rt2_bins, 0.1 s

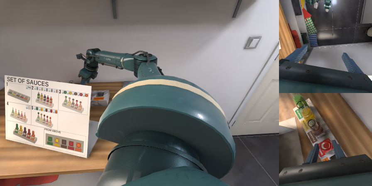R 525 -636 994, 51 -2 -86, -4 -100 0, 42. L 459 189 1254, 0 0 -100, 0 100 0, 110. Base. Head -76 36. Camera 51 -85 1397, 20 -78 -59, -97 -25 0

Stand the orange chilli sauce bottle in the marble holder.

0 128 128 131 128 128 128 157 128 128 128 128 128 128 0 128 128 128 128 128
